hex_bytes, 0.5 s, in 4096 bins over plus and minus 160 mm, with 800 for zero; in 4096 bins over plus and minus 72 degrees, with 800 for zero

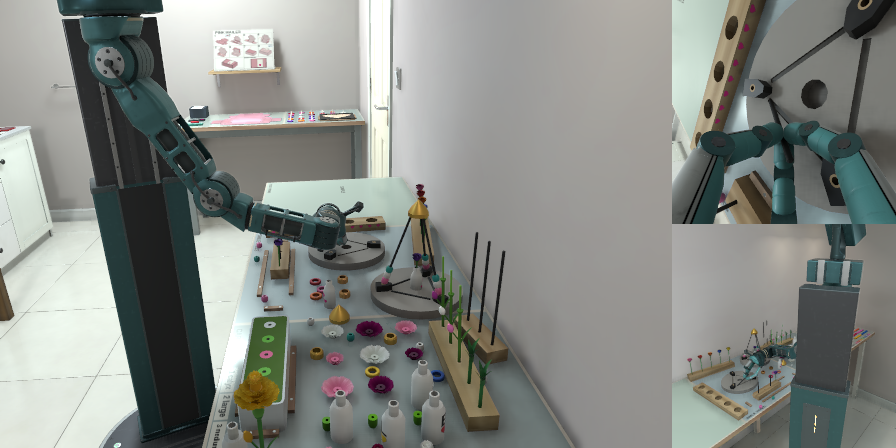R -30 564 1331, 4 68 73, -4 73 -68, 2, tips 0 -10 152, 7 4 152, -9 5 153. Base. Camera 620, -1 36 93, 100 3 0

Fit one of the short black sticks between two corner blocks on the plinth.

80489F86D7FE8097F7FFF800800800800800800800800800800800800
